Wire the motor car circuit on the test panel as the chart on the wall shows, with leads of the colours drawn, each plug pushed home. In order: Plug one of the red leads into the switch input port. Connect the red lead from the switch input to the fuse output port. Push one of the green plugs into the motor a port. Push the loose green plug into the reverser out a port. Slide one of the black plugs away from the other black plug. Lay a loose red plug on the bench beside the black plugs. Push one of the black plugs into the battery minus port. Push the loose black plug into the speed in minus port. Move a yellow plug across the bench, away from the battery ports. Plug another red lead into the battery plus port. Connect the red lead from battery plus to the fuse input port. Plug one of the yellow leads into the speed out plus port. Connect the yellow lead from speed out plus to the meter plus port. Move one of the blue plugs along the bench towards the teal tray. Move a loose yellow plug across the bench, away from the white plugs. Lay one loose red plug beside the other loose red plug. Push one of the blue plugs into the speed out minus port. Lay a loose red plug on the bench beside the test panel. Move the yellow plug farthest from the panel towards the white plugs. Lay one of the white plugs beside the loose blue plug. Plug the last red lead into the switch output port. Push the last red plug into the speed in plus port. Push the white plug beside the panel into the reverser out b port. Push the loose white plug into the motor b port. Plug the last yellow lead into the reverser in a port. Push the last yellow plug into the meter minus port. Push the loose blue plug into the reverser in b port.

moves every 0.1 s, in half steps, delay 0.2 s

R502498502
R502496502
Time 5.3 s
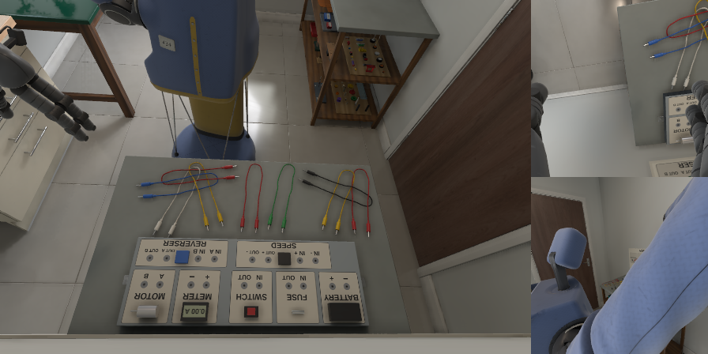C559 R392615353500600500598500479152t500408677i515590678m485590678e331520449

R504490502e499496496
R504484501e501488496
R504478501e499482496
R502472502e499478496
R502466502e497470496
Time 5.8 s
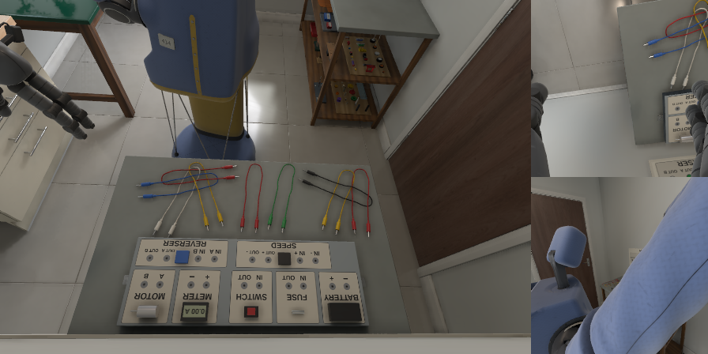C559 R392613353500600500598500479152t500408677i515590678m485590678e331518449

R502460502e499464496
R504454502e501462496
R504450502e502460498
R504446502e502458498
R502450502e500458498
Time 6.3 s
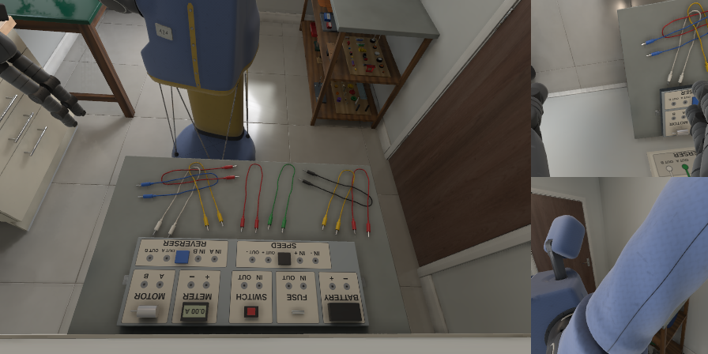C559 R392604353500600500598500479152t500408677i515590678m485590678e331509449

R502454502e501460496
R502458500e499462496
R504458501e499462496
R504458502e499462496
R504456502e499462496
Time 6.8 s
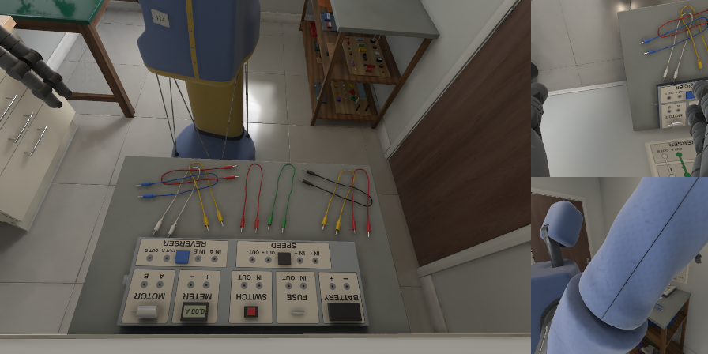C559 R392590353500600500598500479152t500408677i515590678m485590678e332497450

R504458502e499462496
R504458502e499462496
R502458502e499464496
R502458502e499464496
R504460502e499464496
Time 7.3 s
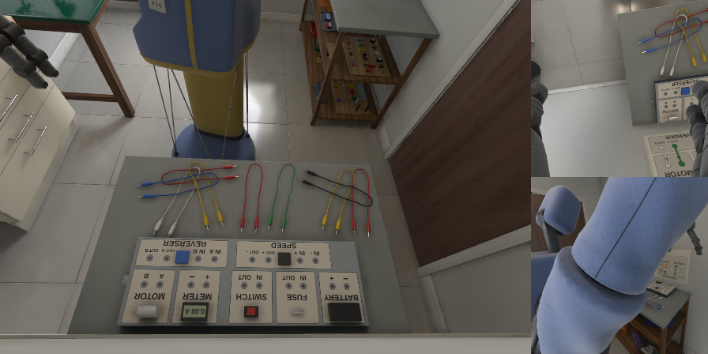C559 R392579353500600500598500479152t500408677i515590678m485590678e332485449

R504460502e499464496
R504460502e499464496
R502456502e499462496
R502454500e499462496
R504458501e499464496
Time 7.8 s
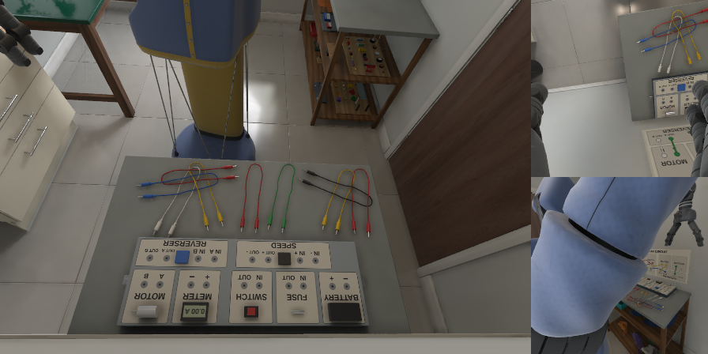C559 R392568353500600500598500479152t500408677i515590678m485590678e332474450

R504460502e499464496
R504458502e499464496
R504458502e499464496
R504460502e499464496
R504456502e499462496
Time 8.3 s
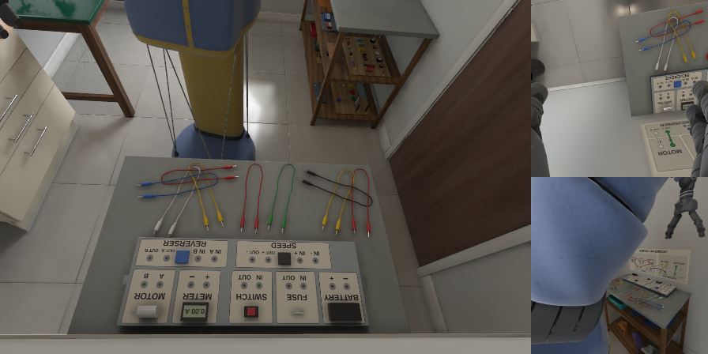C559 R392558353500600500598500479152t500408677i515590678m485590678e332463450

R504456502e499462496
R504458502e499462496
R502456502e499462496
R502456502e499462496
R504456502e499462496
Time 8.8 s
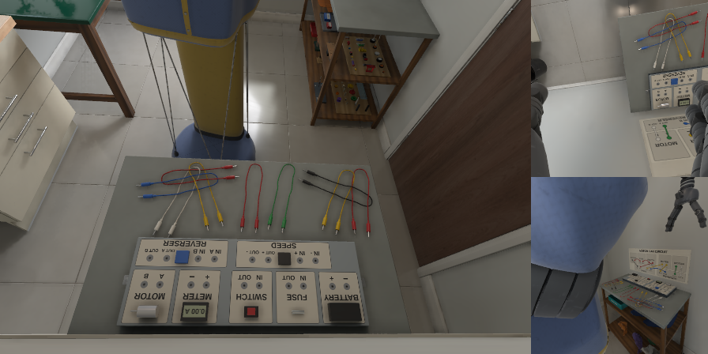C559 R392547353500600500598500479152t500408677i515590678m485590678e332452449

R504458502e501462496
R504458502e499462496
R504458502e499462496
R504458502e499462496
R504456502e499462496
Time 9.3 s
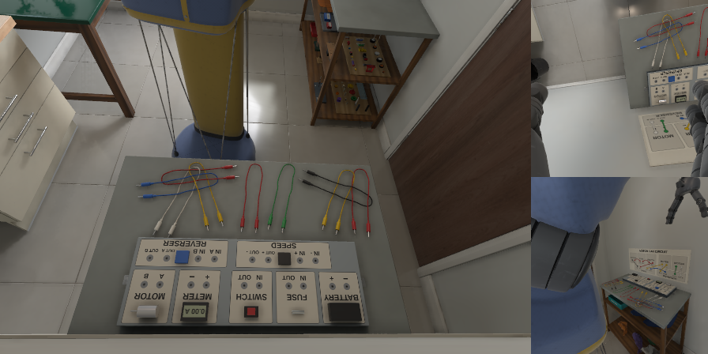C559 R392534353500600500598500479152t500408677i515590678m485590678e332441450

R504456502e499462496
R504456502e499464496
R504460502e499464494
R504462502e497464494
R504466502e495466493
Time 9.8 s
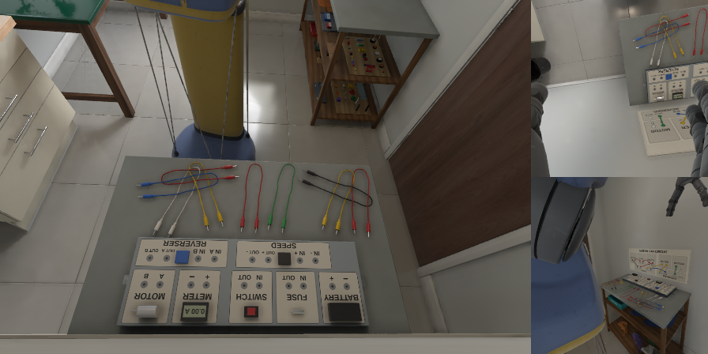C559 R392523353500600500598500479152t500408677i515590678m485590678e332430450

R504470502e495470493
R504478502e497480494
R504484501e499490496
R504490501
R504494502
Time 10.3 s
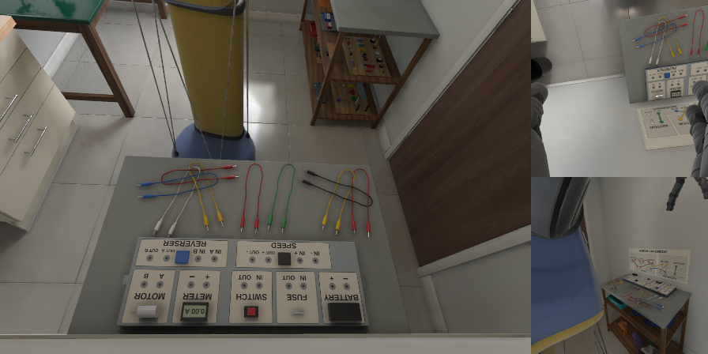C559 R392516353500600500598500479152t500408677i515590678m485590678e331420449

hold
hold
B500501500
B500505503
B500513507
B501522510
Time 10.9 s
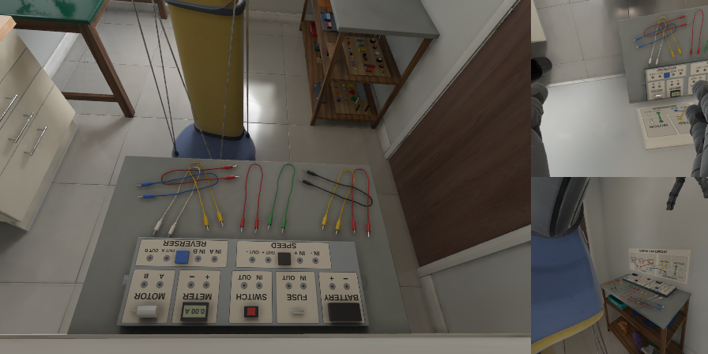C559 R392515353500600500598500479152t500408677i515590678m485590678e331420449

B501529514
B501537518
B501544521
B501550523
B501555526
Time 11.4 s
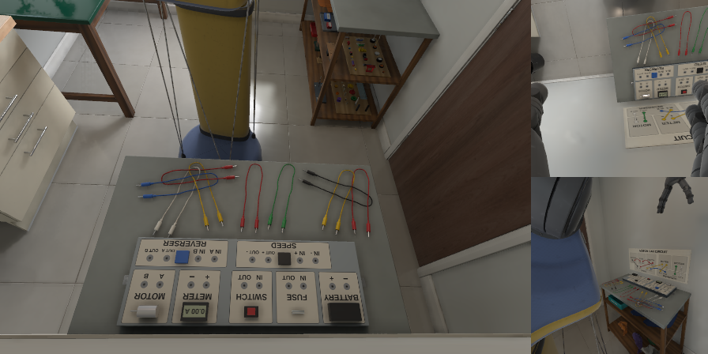C559 R413515348500600500599500484152t500408677i515590678m485590678e349420440

B501561529
B501565531
B501567532
B501568533
B501569534
